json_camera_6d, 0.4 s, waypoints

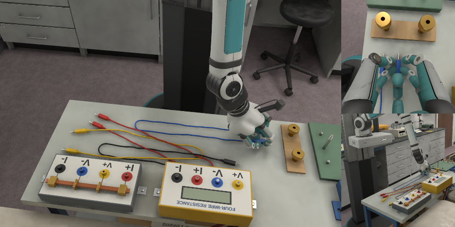R 254 77 902, 50 60 63, -74 67 -6, 23, tips 0 -26 146, 26 -8 147, 9 7 146, 12 -17 93, -9 -6 145. Base. Camera 739, 1 -66 -75
{"arm": {"position": [0.254, 0.077, 0.902], "rotation": [0.459, 0.429, -0.778, -0.737, 0.672, -0.064], "gripper": 0.023, "thumb": [0.000, -0.026, 0.146], "index": [0.026, -0.008, 0.147], "middle": [0.009, 0.007, 0.146], "ring": [0.012, -0.017, 0.093], "little": [-0.009, -0.006, 0.145]}, "base": [0.000, 0.000, 0.000]}

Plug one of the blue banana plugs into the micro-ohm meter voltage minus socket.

{"arm": {"position": [0.254, 0.077, 0.902], "rotation": [0.459, 0.429, -0.778, -0.737, 0.672, -0.064], "gripper": 0.020, "thumb": [0.000, -0.026, 0.146], "index": [0.025, -0.009, 0.147], "middle": [-0.005, -0.004, 0.135], "ring": [0.012, -0.017, 0.093], "little": [0.006, 0.003, 0.135]}, "base": [0.000, 0.000, 0.000]}
